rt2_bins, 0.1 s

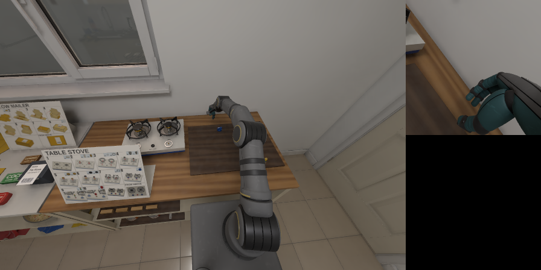R 705 19 155, 3 1 -100, 98 18 3, 26, tips 13 20 104, 20 59 106, 5 58 105. Base. Head -6 49. Camera 19 149 755, 66 -6 -75, -10 -100 0

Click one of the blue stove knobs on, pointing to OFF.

0 128 128 128 128 128 128 172 128 128 128 128 128 128 128 128 128 128 115 128 128 128
